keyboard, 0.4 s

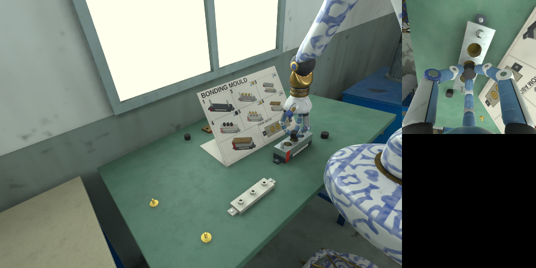R 301 462 702, 0 100 -1, -38 1 93, 24, tips 0 -20 146, 17 10 146, -18 10 146. Base. Camera 1375, -6 52 85, 99 12 0

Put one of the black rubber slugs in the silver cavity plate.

> a1 f7 x15
